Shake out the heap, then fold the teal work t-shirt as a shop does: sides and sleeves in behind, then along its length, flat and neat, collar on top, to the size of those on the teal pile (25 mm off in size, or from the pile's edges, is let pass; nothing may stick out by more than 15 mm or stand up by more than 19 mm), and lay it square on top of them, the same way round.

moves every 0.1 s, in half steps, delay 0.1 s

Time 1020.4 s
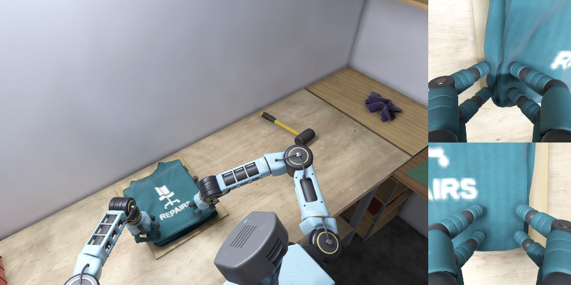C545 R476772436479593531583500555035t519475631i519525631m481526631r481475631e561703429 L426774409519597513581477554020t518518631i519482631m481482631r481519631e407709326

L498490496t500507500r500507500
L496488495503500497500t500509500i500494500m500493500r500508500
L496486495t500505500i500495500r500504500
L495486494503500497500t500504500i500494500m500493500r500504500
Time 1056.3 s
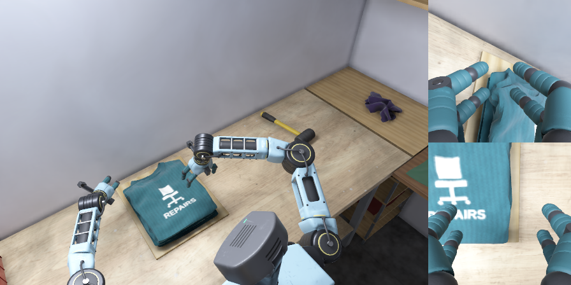C545 R474741451483595526583500556099t519443631i519557631m481557631r481443631e559696426 L384753448489562578560441555026t518522630i519480631m481480631r481521630e409710330

L513502525490504531500t500498501i500500501m500500501r500499501
L513506525489506529500t500497499i500506499m500506499r500495499
L513510525489506529500t500497500i500500501m500500501r500499500
L514516526487506530500t500496499i500506498m500506498r500495499
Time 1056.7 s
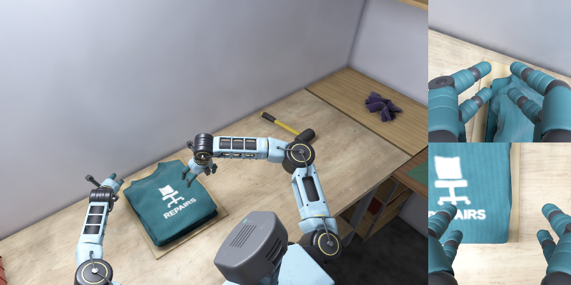C545 R474741451483595526583500556099t519443631i519557631m481557631r481443631e559696426 L386754452480563575570455556020t518519631i519483631m481483631r481518631e413708336

L517518527487506530500t500497501i500500501m500500501r500499501
L518522529487506530500t500497499i500507498m500506498r500495499
L519524531488506527500t500498501i500500501m500500501r500499501
L519526531488506527500t500497499i500505499m500505499r500495499
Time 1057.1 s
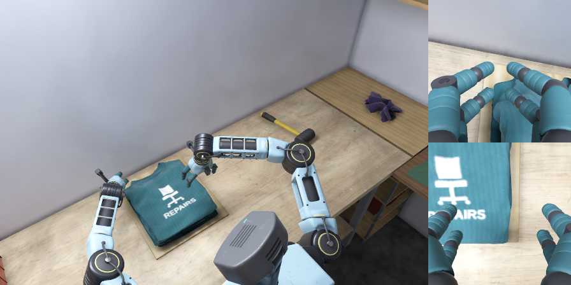C545 R474742451483595526583500556099t519443631i519557631m481557631r481443631e559696426 L388757457472564572578472555012t518515631i519486631m481486631r481514630e419708343

L518524529490504527500t500499501i500499501m500499501r500500501
L518522525491504524500t500497499i500505499m500505499r500496499
L514518520493504519500t500501501i500499501m500498501r500502501
L510514513495502513500t500500501i500498501r500501501
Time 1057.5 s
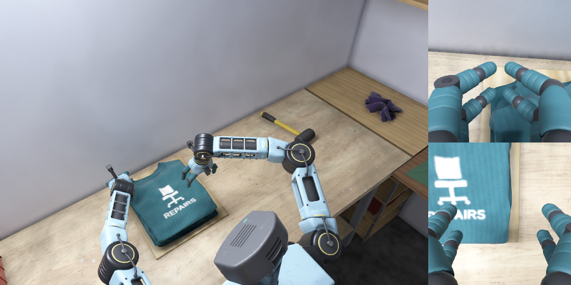C545 R474742451483595526583500556099t519443631i519557631m481557631r481443631e559696426 L391761462465564569583488554007t518513631i519489630m481489630r481512630e426712350

R501498497 L507508506497502508500t500500501i500497501
L504504500498500505500
hold
hold
